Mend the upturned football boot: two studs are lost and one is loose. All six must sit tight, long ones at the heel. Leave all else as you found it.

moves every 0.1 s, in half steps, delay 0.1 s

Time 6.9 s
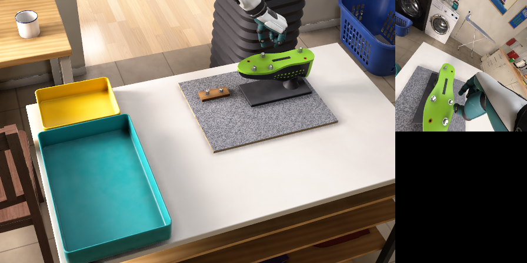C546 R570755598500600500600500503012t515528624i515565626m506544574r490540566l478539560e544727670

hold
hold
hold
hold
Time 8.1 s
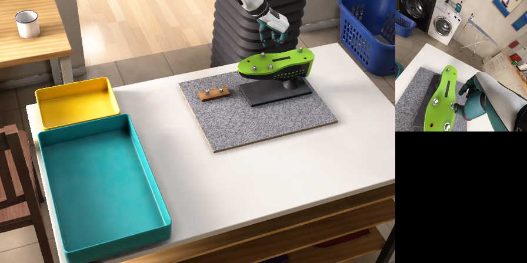C546 R569758602500600500600500509012t515528624i515565626m506544574r490540566l478539560e542731673

R482538548500478500500
R485536539500478500500
R492528523500484500500
R497518510500490500500
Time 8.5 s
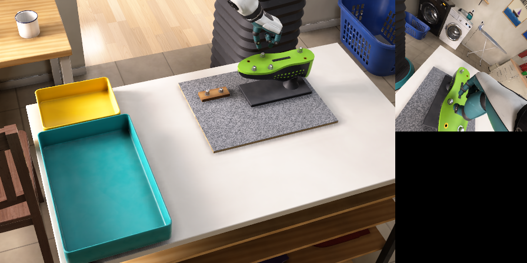C546 R566766609500600500597500523012t515528624i515565626m506544574r490540566l478539560e537737677

R500508504500494500500
R502500504
hold
hold
R500498504
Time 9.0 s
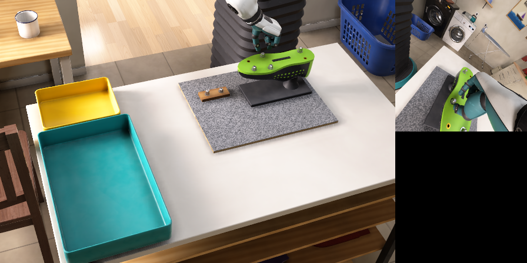C546 R566768609500600500597500525012t515528624i515565626m506544574r490540566l478539560e538737677

hold
hold
hold
R502506504
R500516504
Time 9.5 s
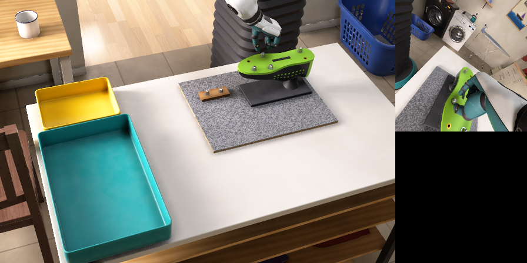C546 R566768609500600500597500525012t515528624i515565626m506544574r490540566l478539560e538737677

R500522504
R500518504500502500500t500505500i501494500
R502512504
R500506504t500505500i501494500
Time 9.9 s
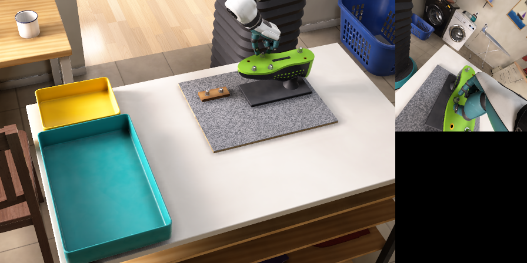C546 R566772610500600500597500524008t515530624i516563626m506544574r490540566l478539560e538738678

Rt500504500i500495500
Rt500504500i500497500
R500496502500502500500t500501500
R500496502500508500500t500504498i501494497m500500499r500500499l501500499
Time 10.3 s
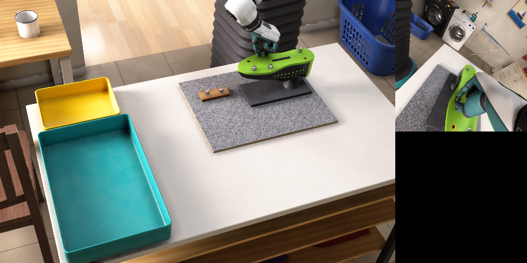C546 R566773610500600500597500524002t515534625i516558626m506544574r490540566l478539560e538739678

R500498502500542500500t501509497i502489496m500500497r500500497l501500497
R500498502498582500500t501512496i502487495
R498496504498606500500m500500497r500500497
R498496504500612500500m500500497r500500497l501500498
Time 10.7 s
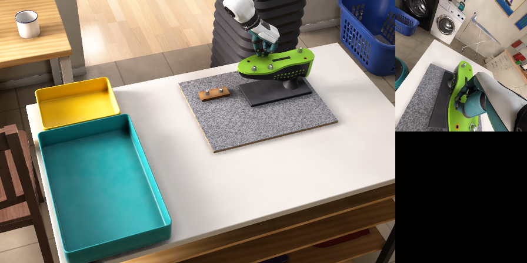C546 R566773609500600500599500488001t515535624i516557625m506544572r490540563l479539557e528747687

R500496502500614500500m500500497l501501498
R502496502500616500500m500500497r500500497l501500498
R500496502498614500500t502510497m500500497r500500497l500500498
R500496502498614500500
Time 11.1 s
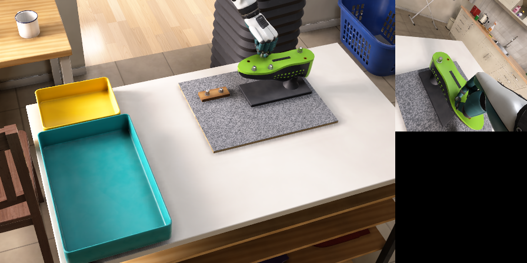C546 R566773609500600501562500421000t514535624i516557625m507544568r490540560l479540555e530758698

R500496504498614502500m500500497r500501497l500500498
R500496504500614502500
R500496504500614502500m500500497l500501498
R500496504502616502500
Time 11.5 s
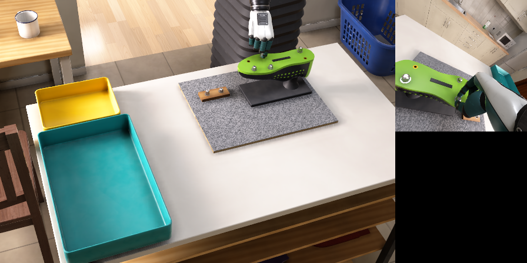C546 R566773609501600500488500401000t515535624i516557625m507544565r490541557l479540552e551763702

R500496504502614504500m500501498r499501499
R500496504502614504500
R502496504500614504500r499501499l500501499
R502496504500610502500t501509497i501490497
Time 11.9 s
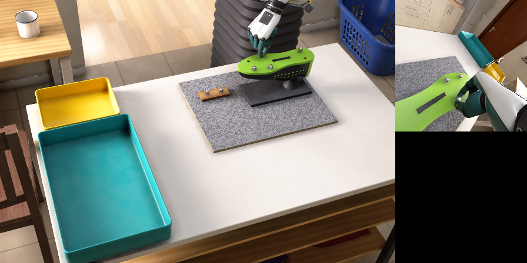C546 R566773609501600500421501439001t515535624i516557625m507545563r490542556l478541551e568755695

R500496504500574502500t501503499i501496499l500501500
R500496504t500499500i500501500r500500501l500499501
R500496504500488500500t501497500i500503500
R502496504500460500500t500496500i499505500
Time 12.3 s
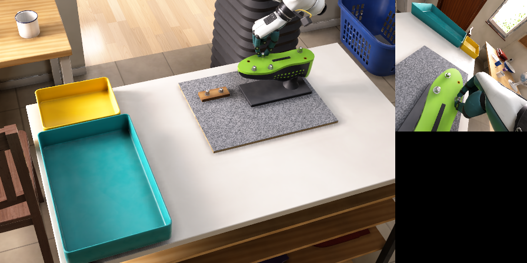C546 R566773609500600500403500476003t515533624i516558626m507545563r490542557l478541551e571750691

R500498504500426500500t500494500i499508499m500499505r500498503l501499502
R500496502500400498500t500496500i499506500m500500505r501497504l501498503
R500496502500384498500m500498508r500499506l501499505
R500496502498380500500m499500504
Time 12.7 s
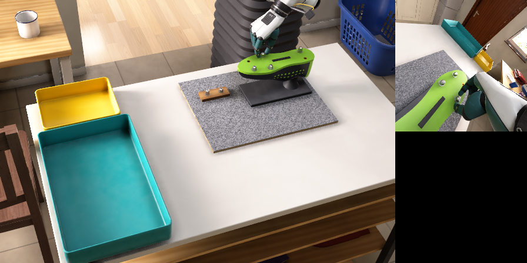C546 R566773610500600501429501429012t515528624i515566625m507545567r490539560l478539554e562759699

R502496502498380500500m499501503r500500503l501500503
R502496502500380498500m500500502r500500502l500500502
R502494502500382498500m500499503r500500502l500500502
R502496504500382498500m500499503
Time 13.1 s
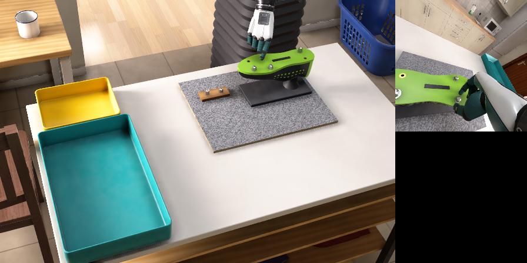C546 R566774609499600501504501400012t515528624i515566626m506544571r490540564l479539558e542762701

R502496504500384498500r500500501
R502494504500386498500r500500501
R502494502502386496500
R502494502502386496500
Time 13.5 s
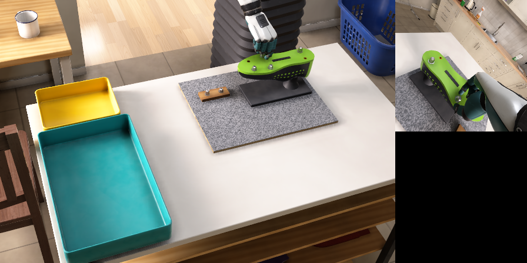C546 R566774610498600499574501433012t515528624i515566626m506543574r490540566l478539559e526753694

R502494500502386498500
R502494500502390498500
R504494504502410498500
R503494506500450498500
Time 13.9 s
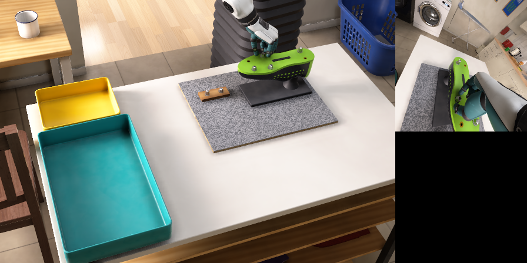C546 R566774609500600500600500503012t515528624i515566626m506543574r490540566l478539559e535742681

hold
R498494504500498500500
hold
R500496502
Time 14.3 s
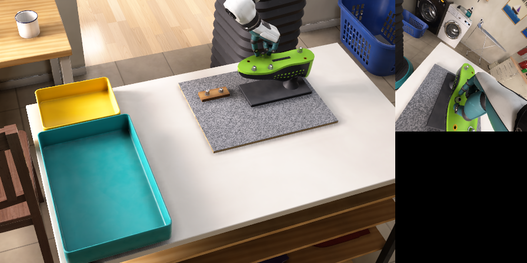C546 R566773610500600500598500517012t515528624i515566626m506543574r490540566l478539559e536740679

Rt500504500i500495500
R502498502500492500500t500509500
R500496504500484500500t500506501i501494500
R500496504500478500500t500503500i501494500
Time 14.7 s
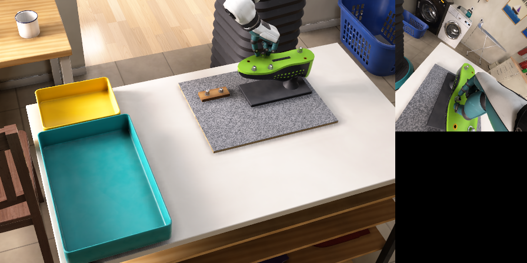C546 R566773609500600500598500521005t515533624i515562626m506543574r490540566l478539559e537739678

R502496504498478500500i500498499
R502496504500486500500t501506498i501493498m500500499r500500499
R500496502500500500500t501512496i501490496m500500497r500500497l501500497
R498496502500536502500t501514496i502488496
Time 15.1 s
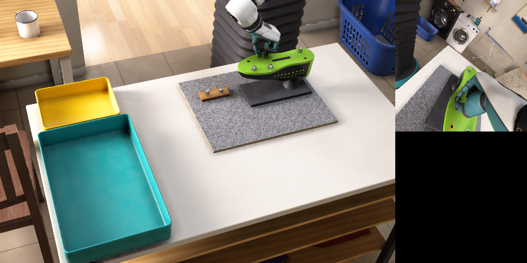C546 R566773610500600500595500532001t515534624i516558625m506543573r490540566l478539559e540737676

R498496502498572502500m500500497r500500497
R498496504498598500500t501512496m500500497r500500497l501501498
R500496504500610498500m500500497l501501498
R500498502500616500500m500500497r500500497l500500498
